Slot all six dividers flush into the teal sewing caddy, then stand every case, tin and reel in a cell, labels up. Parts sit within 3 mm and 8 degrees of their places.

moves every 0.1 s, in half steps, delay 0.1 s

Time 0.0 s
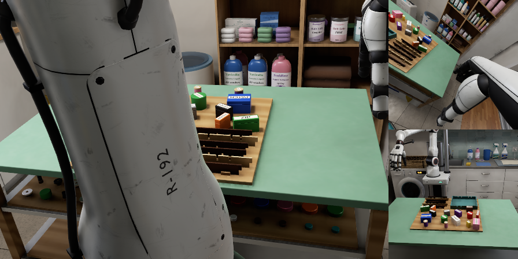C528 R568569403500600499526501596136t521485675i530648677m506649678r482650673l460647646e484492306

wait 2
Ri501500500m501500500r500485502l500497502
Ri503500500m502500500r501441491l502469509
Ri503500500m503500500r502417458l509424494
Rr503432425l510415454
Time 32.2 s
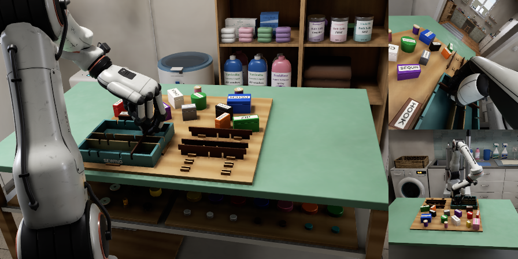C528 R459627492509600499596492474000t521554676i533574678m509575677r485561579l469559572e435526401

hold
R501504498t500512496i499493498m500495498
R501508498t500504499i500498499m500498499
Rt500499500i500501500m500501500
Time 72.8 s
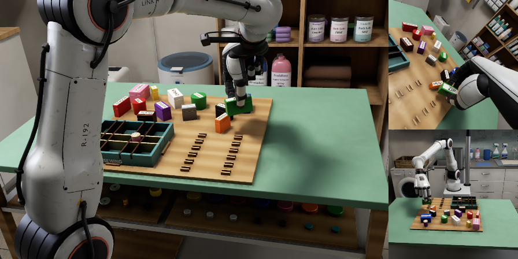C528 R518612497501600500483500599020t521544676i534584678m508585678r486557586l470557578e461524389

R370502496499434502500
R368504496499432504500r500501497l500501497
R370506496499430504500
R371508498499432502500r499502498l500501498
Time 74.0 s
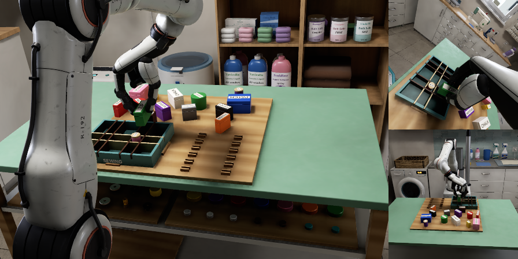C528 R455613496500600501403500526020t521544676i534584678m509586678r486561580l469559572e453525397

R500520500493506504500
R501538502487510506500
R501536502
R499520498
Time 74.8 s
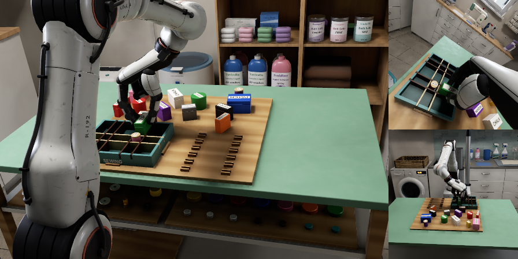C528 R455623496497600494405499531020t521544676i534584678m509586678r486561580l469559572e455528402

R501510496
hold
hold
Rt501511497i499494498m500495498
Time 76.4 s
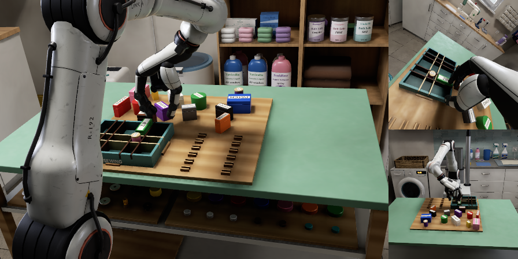C528 R475618498497600497410499544037t521537676i534595678m509596677r486557592l470555581e460529402

R625508510503524497500r500500502l501500502
R622508508505524495500l500501502
R616508508505524495500
R589506507503518495500l500501502
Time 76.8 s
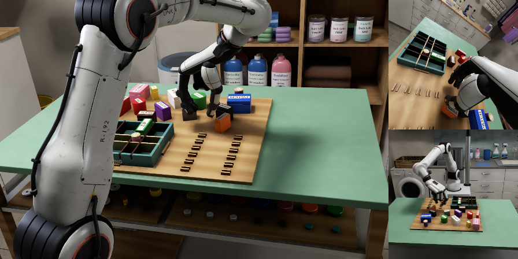C528 R501620500498600500420498559037t521537676i534595678m509596677r486557593l470555583e471534405

R557504503503512495500
R527500501
hold
hold
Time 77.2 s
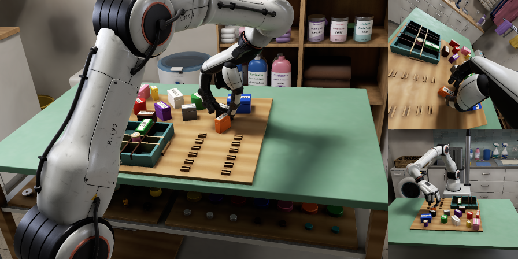C528 R510621501499600501423499564037t521537676i534595678m509596677r486557593l470555584e474535406

R496500499499500498500
hold
R499498498
hold
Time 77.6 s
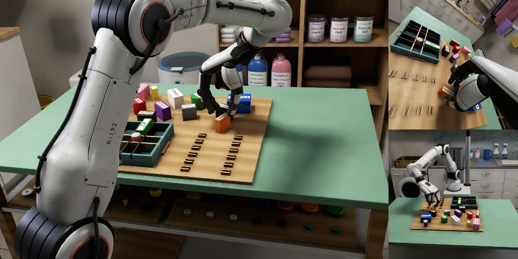C528 R509621501500600500423500564037t521537676i534595678m509596677r486557593l470555585e474535406

hold
R500516500t500504500i500496500m500496500
R498532501
R498532499t500504500i500496500
R499518498t500504500i500496500m500496500
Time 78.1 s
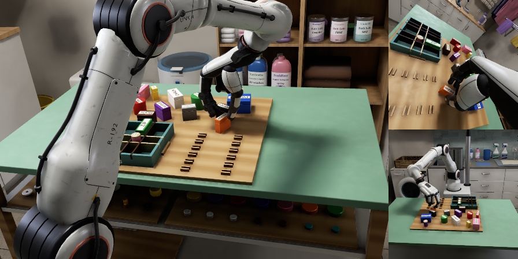C528 R510625501500600500423500564031t522540676i534592678m509593677r486557593l470555585e474536406

R499508498i500496500
Rt500503500i500496500m500496500
Rt500503500i500495500m500496500
Rt500504500i500495500m500496500
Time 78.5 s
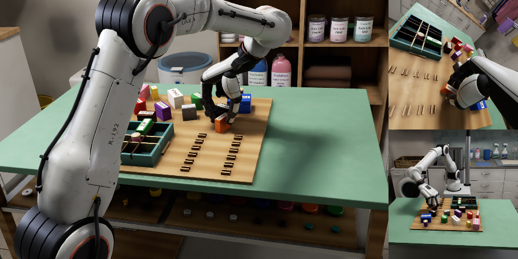C528 R509628501500600500423500564023t522544676i534587678m509589677r486557593l470555585e475536407

Rt499504500i500495500m500496500
R499494498t499500500i500495500m500496500
R497480497t500501500i499499500m500501500
R493462496t501507498i499498499m500499499r500500499l500500499
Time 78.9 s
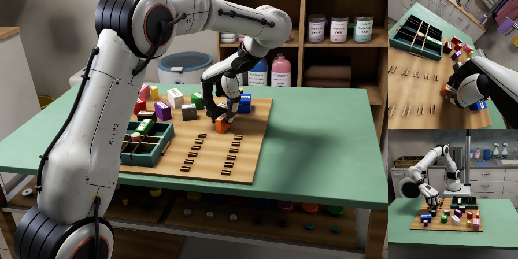C528 R509627501500600500423500564016t521546677i534583678m509584678r486557593l470555585e474536407

R466442489500496500500t502514496i499496498m500497498r500500496l501500496
R435432480500490500500t502516495i499493497m500494497l501501496
R403436470500486500500t501514496r500500496l501501496
R383450465500482500500i498492498m499493498r500500496l501501496
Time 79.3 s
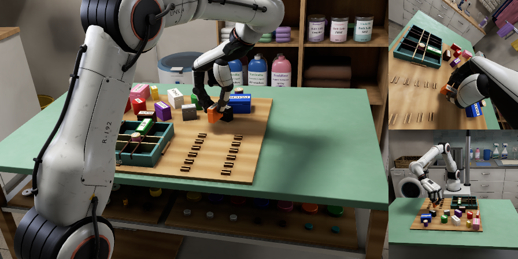C528 R500615498500600501420500560014t522548676i534583678m509585677r486557590l470556581e466529400

R376472463498480501500r500500496
R374490462499480502500r500501496l500501497
R371500460499480502500t502514496r500501496l500501497
R373500460499480502500
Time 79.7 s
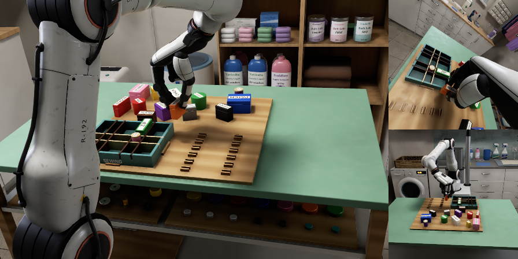C528 R473610491501600501412500548014t521548676i533582678m509584678r486558585l470557576e453523389

R374506462499480504500r499501496l500501497
R372512462499480504500
R374520462499482502500
R382524464499482502500r500502499l500501499
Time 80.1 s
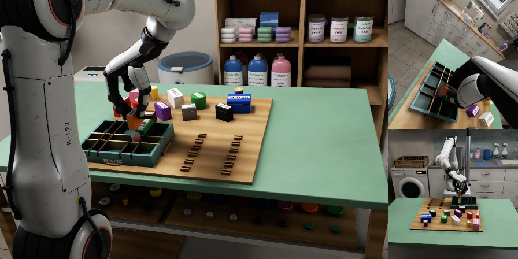C528 R448611484500600501407500536014t521548676i533583678m509584678r486558581l469559573e447521382

R409522471499486504500
R441516481501490504500
R472508489r499502499
R493502496
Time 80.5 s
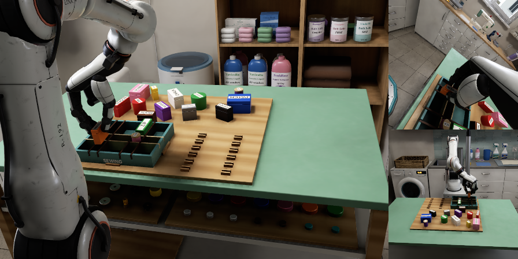C528 R427616477500600501403500525014t521548676i533583678m509584678r486560580l469560572e443520376

hold
hold
R502508499497504505500
R502516499496508507500
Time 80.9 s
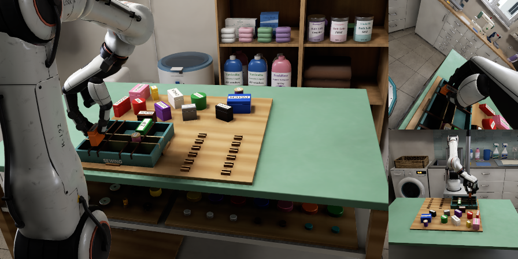C528 R427616477499600501403499525014t521548676i533583678m509584678r485561579l469560572e443520376

R502518499
R501516498
R499518498
R500520500
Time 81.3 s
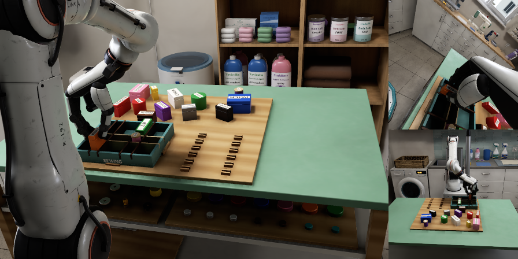C528 R427620477496600499404496529014t521548676i533583678m509584678r485561579l469560572e444520379

R502522499
R501520498
R501512498t501513496i499492497
hold
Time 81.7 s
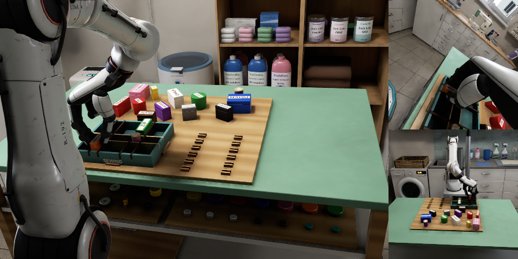C528 R427625477496600499404496529014t522548676i533583678m509583677r485561579l469560572e444520380

hold
Rt500507498i499497499m500497499
R499500498t500501500i500501500m500499500
Rt500499500i500501500m500501500
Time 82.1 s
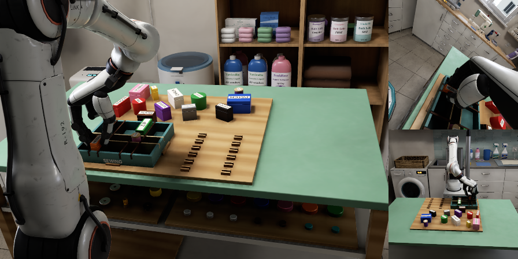C528 R427625477496600499404496529014t521547676i533582678m509583677r485561579l469560572e444520380

R501498498t500499500i500502500m500502500
R502492499t500499499i500502500m500503500
R500484500t500498499i500503500m500504500
R500468500t500492500i500510500m500509500r500498505l501497503
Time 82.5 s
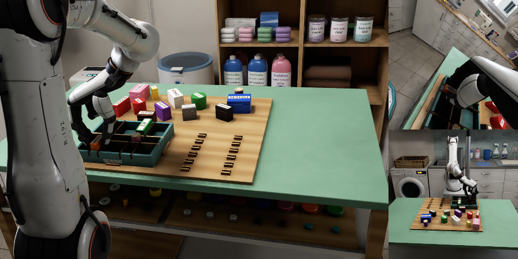C528 R427624477496600499404496529018t521545676i533585678m509585677r485561579l469560572e444520380

R501456504i500510500m500509501l500498504
R503468528500502500500r500497509l501497508
R506490559500504500500r500499506l500499505
R508504589499506498500r500500505l501500503
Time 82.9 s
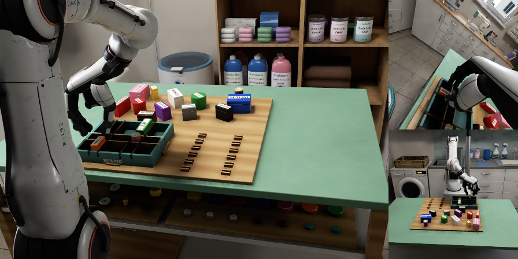C528 R427617482496600499405497530036t521538676i534595678m509595678r486558587l469556579e444521383

R509506609501506498500r500500503l501500502
R511506615501508498500r500500503l501500502
R511508615504508499500r500500503l500500502
R509506618506508498500r500499502l500500502
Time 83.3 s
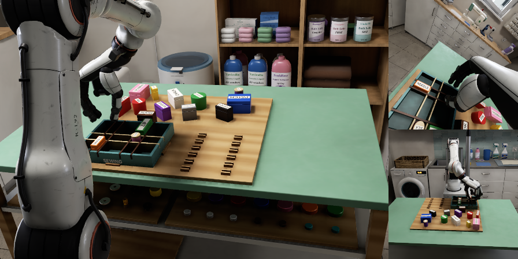C528 R429618502498600498406499534037t521537676i534595678m509595678r486558591l469556582e447526399

R509506618504508499500
R511504615504508499500r500499501l501499502
R511506609506508498500
R508504583506506498500
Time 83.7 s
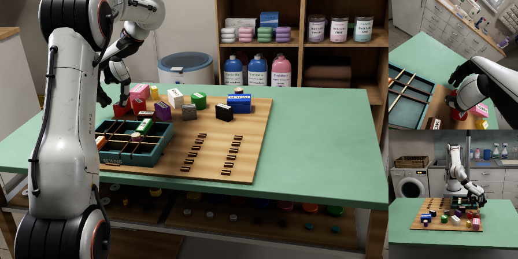C528 R431620531499600498408500540037t521537676i534595678m509595678r486557594l470555584e450542425

R506502552506504498500
R505498526
hold
hold
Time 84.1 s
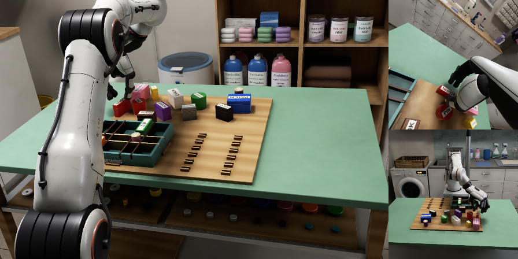C528 R432621542500600500409500542037t521537676i534595678m509595678r486557594l470555585e450547431

hold
hold
hold
R501496498
hold
